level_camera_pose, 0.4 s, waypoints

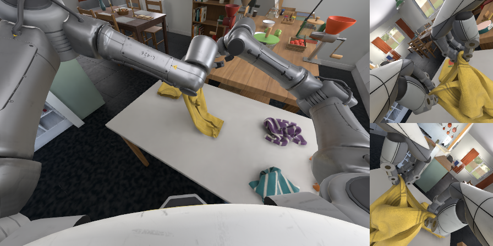R 68 340 556, -12 98 13, -90 -16 40, 0, tips 18 47 133, 25 62 136, 7 61 135, -11 56 132. L -14 340 469, -13 98 13, 42 17 -89, 0, tips 18 -47 132, 24 -61 135, 6 -61 135, -11 -57 131. Base. Camera 1413, 0 80 60, 100 0 0
R517585389488598513410484540000t500500500i500500500m500500500r500500500 L496585367487598513542517411000t500500500i500500500m500500500r500500500 B500500500

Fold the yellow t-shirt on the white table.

R515570386488597519420479556000t501515494i498488495m499494498r500499500 L491570369487597519522522405000t501486494i498511496m501504498
